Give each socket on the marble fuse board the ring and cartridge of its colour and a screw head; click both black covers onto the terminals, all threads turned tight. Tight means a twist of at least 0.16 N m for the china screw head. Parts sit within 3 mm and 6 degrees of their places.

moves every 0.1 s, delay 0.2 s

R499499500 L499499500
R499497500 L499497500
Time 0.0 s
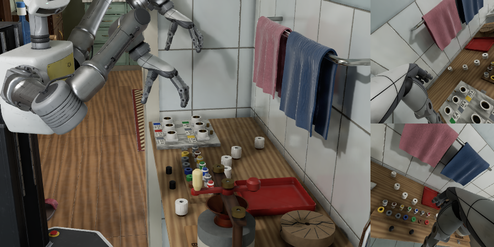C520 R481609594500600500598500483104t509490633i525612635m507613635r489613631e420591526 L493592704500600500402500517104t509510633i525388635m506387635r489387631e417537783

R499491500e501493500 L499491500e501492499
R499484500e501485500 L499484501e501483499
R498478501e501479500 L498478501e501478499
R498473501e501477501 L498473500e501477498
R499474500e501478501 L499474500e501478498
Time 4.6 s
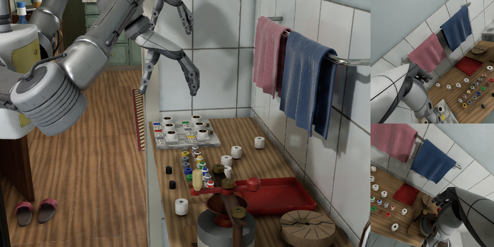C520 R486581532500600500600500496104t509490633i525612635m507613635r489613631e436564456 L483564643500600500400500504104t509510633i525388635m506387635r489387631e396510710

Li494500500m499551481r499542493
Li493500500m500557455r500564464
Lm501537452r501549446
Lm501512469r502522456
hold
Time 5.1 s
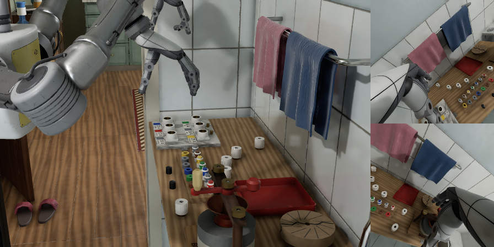C520 R486581532500600500600500496104t509490633i525612635m507613635r489613631e436564456 L483564643500600500400500504080t509510633i519388634m505441612r487435620e396510710

Lm500501496r501501493
Lr500500495
Le506505503
Le512513508
Le515517510
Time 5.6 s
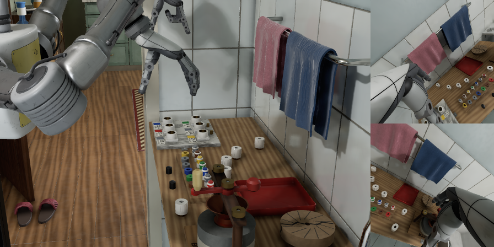C520 R486581532500600500600500496104t509490633i525612635m507613635r489613631e436564456 L483564643500600500400500504073t509510633i517389635m506453580r490457573e396510710

Le515517509
Le514516508
Le514516507
Le514516506
Le513516505
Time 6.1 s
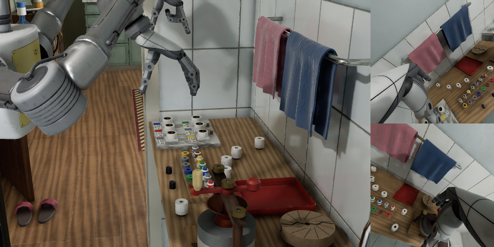C520 R486581532500600500600500496104t509490633i525612635m507613635r489613631e436564456 L483564643500600500400500504073t509510633i517389635m506453580r489457572e403518716

Le513515504
Le513515504
Le513515503
Le513515502
hold
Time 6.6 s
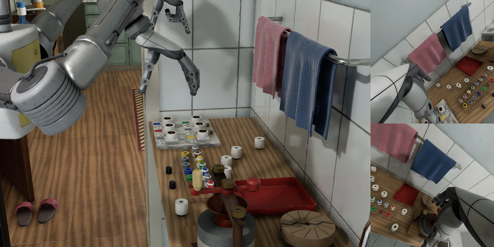C520 R486581532500600500600500496104t509490633i525612635m507613635r489613631e436564456 L483564643500600500400500504073t509510633i517389635m506453580r489457572e409527719

hold
hold
hold
L499499501
L499498505500499500500
L498496510500498499500
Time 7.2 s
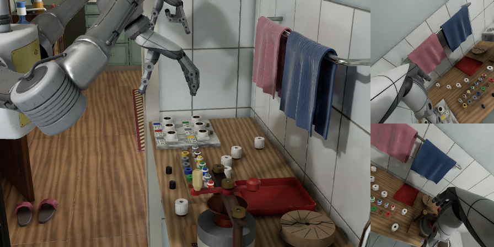C520 R486581532500600500600500496104t509490633i525612635m507613635r489613631e436564456 L483564643500600500400500504073t509510633i517389635m506453580r489457572e412531720

L497493515500497498500
L496491521500496498500e485499507
L496490526500495498500e481498509
L495489529499494498500e478500511
L493489533498493497500e474503512
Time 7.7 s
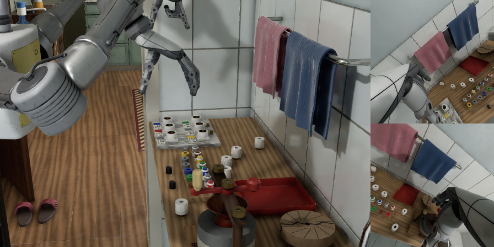C520 R486581532500600500600500496104t509490633i525612635m507613635r489613631e436564456 L483561651502600500400502498073t509510633i517389635m506453580r489457572e407531723

L491490537497493497500e471507514
L490491540496493497500e471511515
L489494541494493498500e471516516
L487498541493493498500
L487502540491494498500
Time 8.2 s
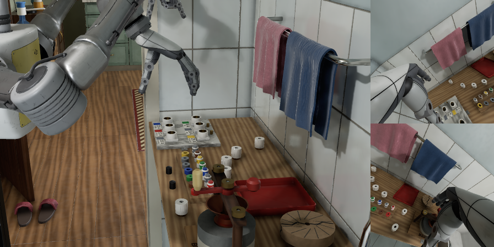C520 R486581532500600500600500496104t509490633i525612635m507613635r489613631e436564456 L479557671508600494401507485073t509510633i517389635m506453580r489457572e391534730

L488507537489496498500e476536517
L490511531488497498500e482542516
L492516524486499499500e489548514
L495519517484501499500e495551511
L499518508484504498500e503554508
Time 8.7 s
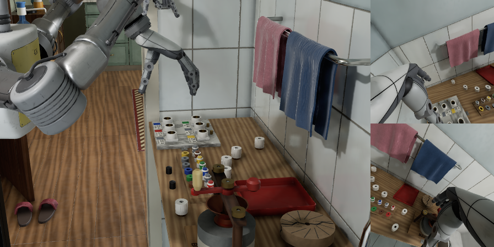C520 R486581532500600500600500496104t509490633i525612635m507613635r489613631e436564456 L474560690512596474403506475073t509510633i517389635m506453580r489457572e377552740

L503518498485506498500e514553504
L510526490487509499500e522555500
L518540483494511500500e530550495
L524552478502513500500e532544492
L524557472508514500500e532537490
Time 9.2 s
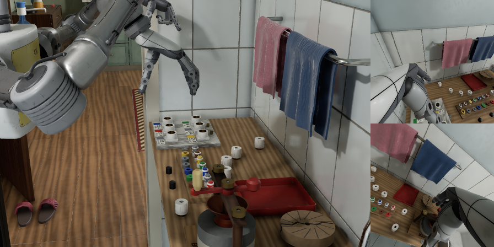C520 R486581532500600500600500496104t509490633i525612635m507613635r489613631e436564456 L476573689509585448401502486073t509510633i517389635m506453580r489457572e381583743

L521558468511514500500e534535487
L517555463512515499500e532530486
L513550458512517498500e531526485
L510545456512518497500e532523483
L507540454512518496500e533520481
